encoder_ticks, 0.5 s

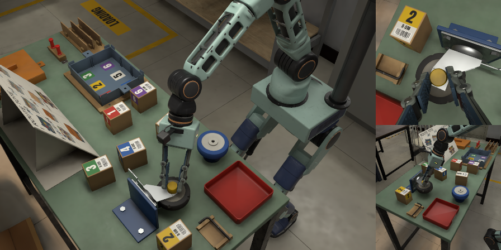R joints 7 21 11 101 18 38 132, 601 88 111, 35 26 -90, 62 -79 0, 30. Torso joints 271. Base. Camera 943 583 1025, -41 -52 -75, -79 61 1
2126,2288,2168,3202,2249,2477,3552,30,271,0,0,2048

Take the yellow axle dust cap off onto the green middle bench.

2121,2274,2163,3186,2244,2506,3563,21,271,0,0,2048
